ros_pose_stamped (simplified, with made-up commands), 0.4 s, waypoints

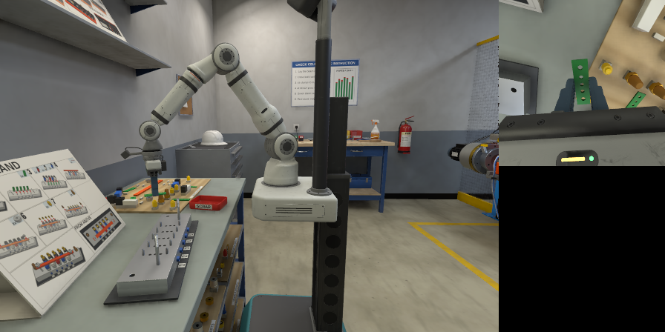R 523 206 90, 1 0 -100, 49 -87 0, 21. Base. Camera 89 1102 347, 9 -98 -18, -100 -9 -2
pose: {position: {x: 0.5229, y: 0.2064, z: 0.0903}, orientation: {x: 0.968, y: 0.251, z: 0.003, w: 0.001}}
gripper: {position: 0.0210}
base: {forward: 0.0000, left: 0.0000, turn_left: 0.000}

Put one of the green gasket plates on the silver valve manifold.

pose: {position: {x: 0.4625, y: 0.3419, z: 0.0971}, orientation: {x: 0.981, y: 0.193, z: 0.002, w: -0.004}}
gripper: {position: 0.0092}
base: {forward: -0.0001, left: 0.0000, turn_left: 0.000}
